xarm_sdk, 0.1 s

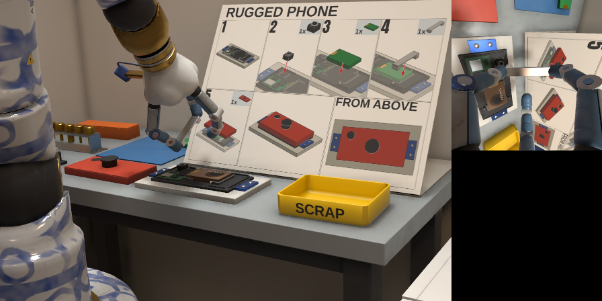R 446 -66 82, 55 -11 -83, 57 -67 47, 59, tips 0 -40 147, 37 23 147, -25 15 144. Camera -543 -471 329, 91 33 -26, 32 -94 -6
arm.set_servo_cartesian([445.8, -65.8, 81.9, 150.5, -17.6, 50.2])
arm.set_gripper_position(354)
arm.move_thumb(0.0, -40.0, 146.7)
arm.move_index(37.1, 22.9, 146.8)
arm.move_middle(-25.2, 14.7, 144.3)

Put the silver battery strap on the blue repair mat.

arm.set_servo_cartesian([475.0, -26.1, 79.0, 150.5, -21.8, 51.7])
arm.set_gripper_position(261)
arm.move_thumb(0.0, -30.5, 144.8)
arm.move_index(28.6, 11.0, 144.5)
arm.move_middle(-24.4, 14.5, 144.0)
